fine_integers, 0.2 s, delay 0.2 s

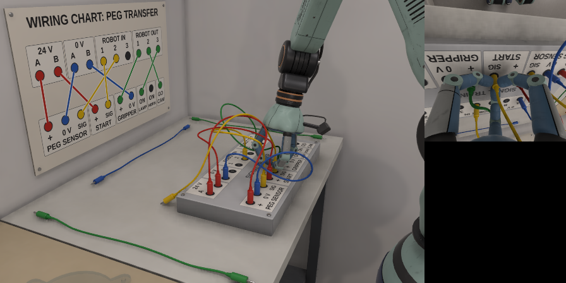R 296 -219 52, 13 18 -98, 52 82 22, 8, tips 0 -12 132, 10 7 131, -9 6 131. Base. Camera 139 612 436, 33 -87 -36, -94 -35 -1
29605,-21893,5219,8546,29303,3211,766,0,-1246,13186,1011,651,13107,-943,568,13081,0,0,0

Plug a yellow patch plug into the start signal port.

29675,-21737,5483,8566,29307,3296,0,0,-462,12630,10,28,12321,-41,43,12387,4,-2,0
